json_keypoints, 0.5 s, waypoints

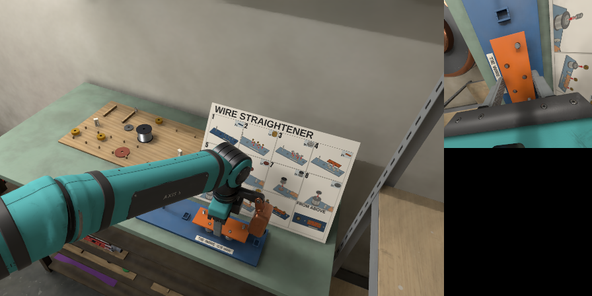R 449 -391 51, 0 0 -100, 93 -37 0, 56. Camera -41 -347 763, 74 -4 -67, 1 -100 7
{"arm": {"points": [449.1, -391.2, 171.2, 413.7, -376.9, 51.4, 483.9, -404.8, 51.1]}}

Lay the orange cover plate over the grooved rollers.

{"arm": {"points": [449.2, -391.2, 169.3, 406.9, -374.1, 49.5, 491.0, -407.5, 49.2]}}
